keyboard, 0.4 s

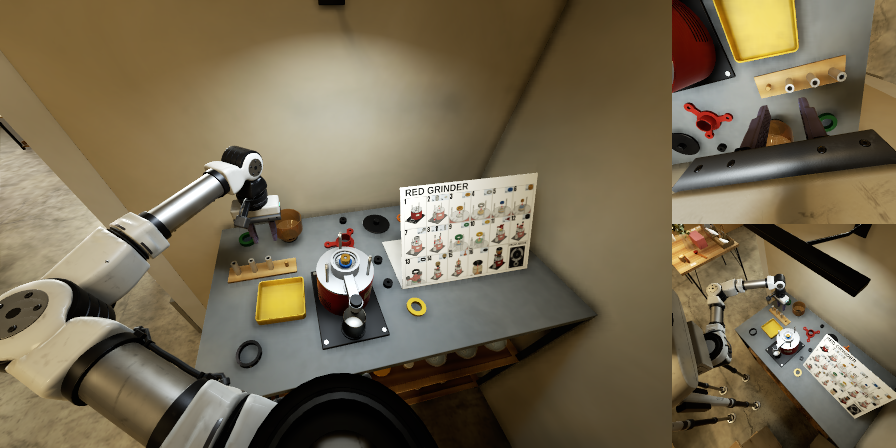R -196 478 450, 1 100 -1, -98 1 -20, 40. Base. Head 4 44. Camera 632, 0 69 72, 100 0 0

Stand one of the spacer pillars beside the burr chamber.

> a10 f43 w7
